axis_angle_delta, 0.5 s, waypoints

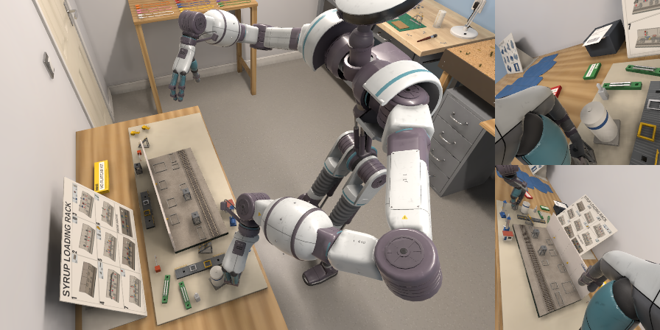R 559 -379 1164, 1 0 -100, 70 71 1, 119, tips 21 -14 152, 30 130 154, 6 130 155. L 587 346 932, 2 3 -100, -62 -79 -4, 10, tips 21 -37 153, 23 -80 155, 9 -54 93. Base. Camera 691 805 1958, -21 -64 -74, -95 32 -1

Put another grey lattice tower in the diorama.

right position: 0.0 0.0 0.0; thumb: 0.0 0.0 0.0; index: 0.0 0.0 0.0
left position: 0.0 0.0 1.4; gripper: 0.0; thumb: 0.1 -0.6 -0.1; index: 0.1 0.7 -0.1; middle: 0.0 0.0 -0.2
base: 0.0 0.0 0.0
